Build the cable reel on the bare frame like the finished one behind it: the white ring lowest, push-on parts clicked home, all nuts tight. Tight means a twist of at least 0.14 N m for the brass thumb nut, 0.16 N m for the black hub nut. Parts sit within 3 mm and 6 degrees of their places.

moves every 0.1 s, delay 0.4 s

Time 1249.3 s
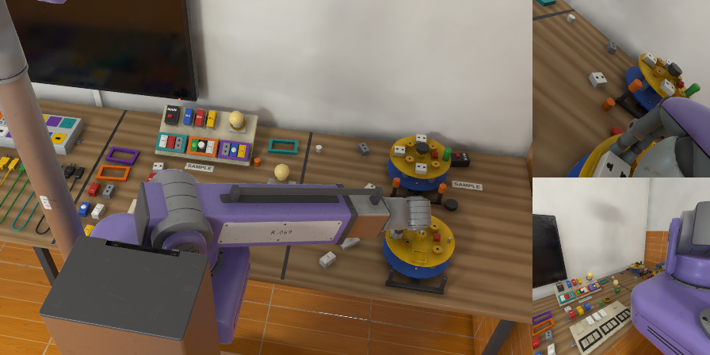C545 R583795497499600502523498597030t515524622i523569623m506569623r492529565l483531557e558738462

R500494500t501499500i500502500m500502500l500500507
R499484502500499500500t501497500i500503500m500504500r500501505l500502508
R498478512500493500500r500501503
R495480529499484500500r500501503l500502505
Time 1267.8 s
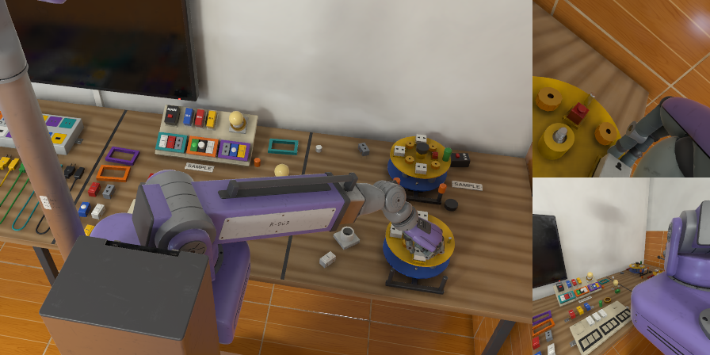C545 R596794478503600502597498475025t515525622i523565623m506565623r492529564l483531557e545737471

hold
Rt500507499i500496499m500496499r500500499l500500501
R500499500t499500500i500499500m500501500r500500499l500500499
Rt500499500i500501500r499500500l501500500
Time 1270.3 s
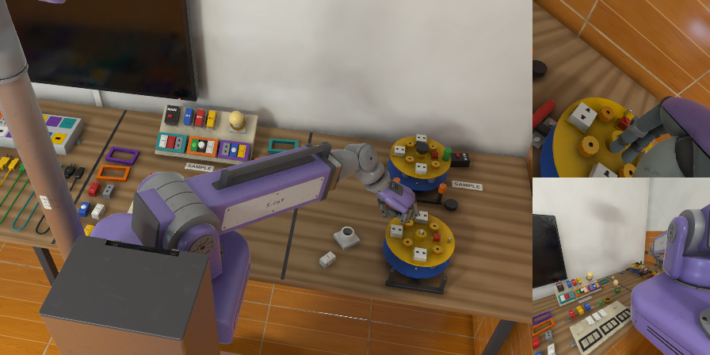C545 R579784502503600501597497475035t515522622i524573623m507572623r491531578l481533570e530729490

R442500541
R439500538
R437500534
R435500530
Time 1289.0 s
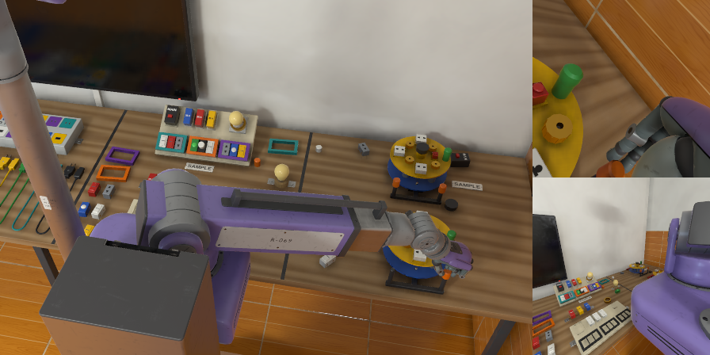C545 R609797464503600499599497515013t515533622i523561623m506560623r493529564l483531556e558739452

hold
hold
Rt501507499
hold
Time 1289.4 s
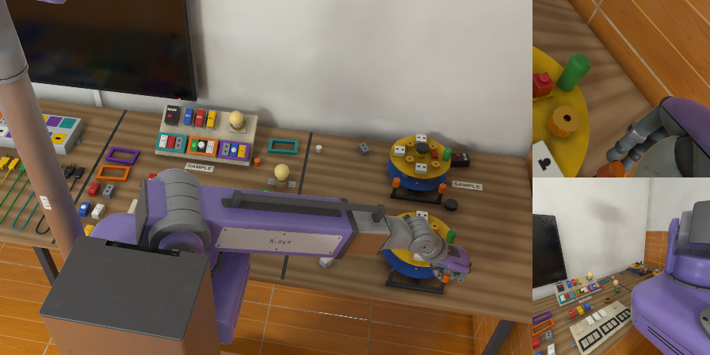C545 R609801464504600498599497515013t514532621i524561622m506560623r492529564l483531557e557742453

Rt501504499i500499500m500498499l500500501
R500499500t500500499i500501500m500501500r501500500l501500500
R500498500r501500500l501500500
Rt500499500r499500500l501500500
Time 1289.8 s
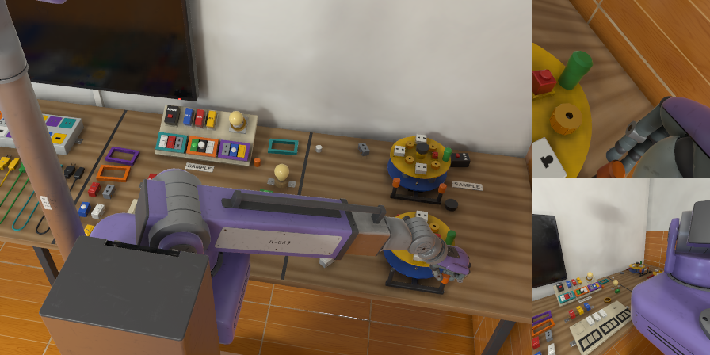C545 R609801464504600498599497515013t514532622i524561622m506560623r492529564l483531557e557743453

Rt500499500i500501500m500501500r499500500
Rt500498500i500502500
Rt500496500i500504500m500504500
Rt500497500m500504500r500500502l500500502
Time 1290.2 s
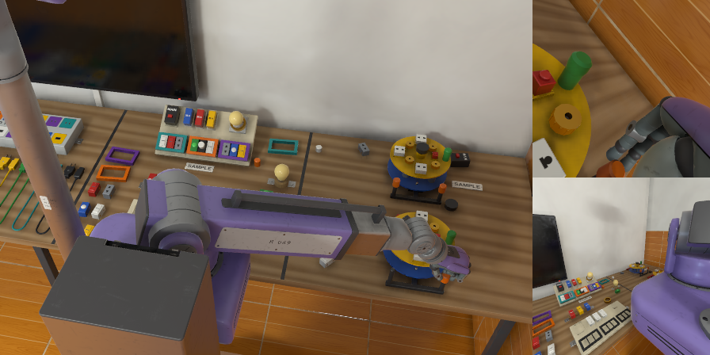C545 R610801464504600498599497515016t514531621i524562622m506562623r493529564l483531556e558743453

Ri500503500m500505499r500500505l499500505
Rt501499500r499502509l499501510
Rm500502500l500500506
R499498500t501498500i500503500m500502500r500502506
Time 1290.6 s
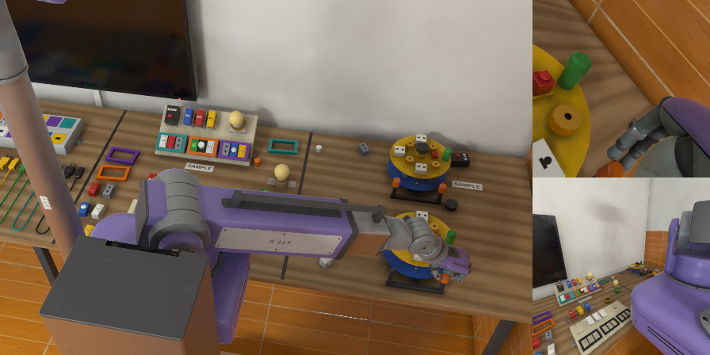C545 R610801464504600498599497515021t514528622i524565622m506564623r492529565l483531556e558743453

R499488501t500496500i500504500m500504500r500501503l500500505
R498475504500499500500m500503500r500501503l500501506
R493464515500497500500l500502505
R486461529500494500500l500501502
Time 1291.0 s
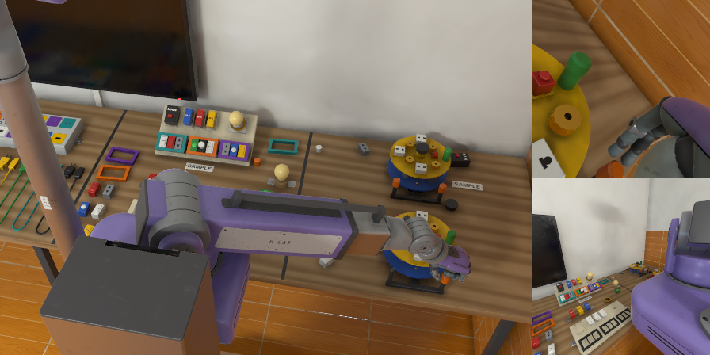C545 R610801464504600498599497515025t514527622i524567622m506568622r491530573l482531564e558743453

R477470545500491500500l500501502
R469484557500489500500
R464495562500488501500
R462499562501488501500
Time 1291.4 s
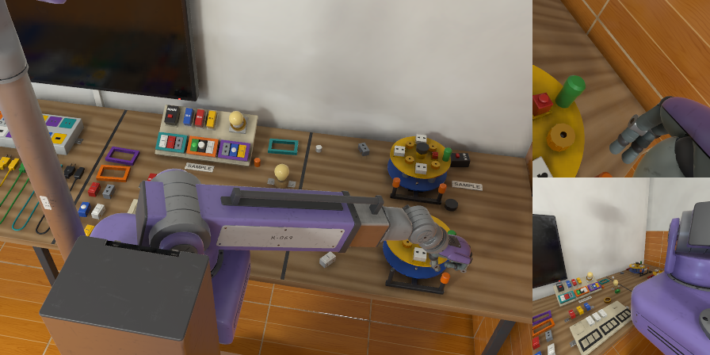C545 R608791467504600498598497517032t514524622i524571622m506571623r491532578l482532569e556737454

R460500562501488501500
R459500561501488501500
R456500560501487501500
R454500558501487501500
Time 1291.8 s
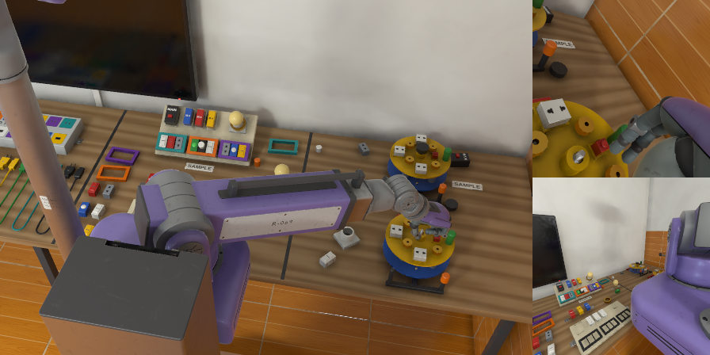C545 R599785485504600498596497529033t514523622i524571622m506571623r491532578l482532570e548730467

R453500556501487501500
R452500556501487501500
R451500555501488501500
R449500553501488501500
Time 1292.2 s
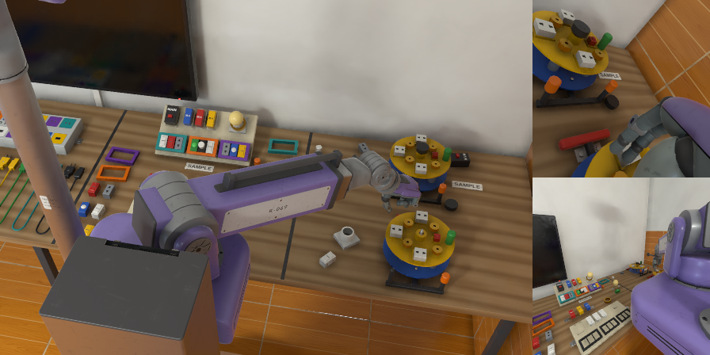C545 R582785511503600499589498546033t514523622i524571622m506571623r491532578l482532570e538729482

R446500551501488501500
R445501548501487501500
R443501546500487501500
R441500544500487501500
